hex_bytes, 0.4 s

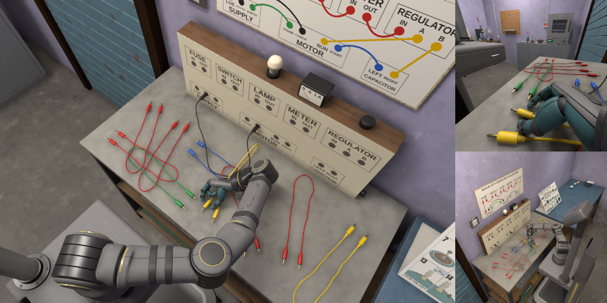R -65 927 358, -43 74 -53, -78 0 63, 16, tips 13 20 104, 13 59 105, 5 36 62. Base. Camera 1739, 0 86 51, 100 0 0

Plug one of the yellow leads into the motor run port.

7FC7FD80E800800800FFF8188E97C481B7277BF8018007E9800800800
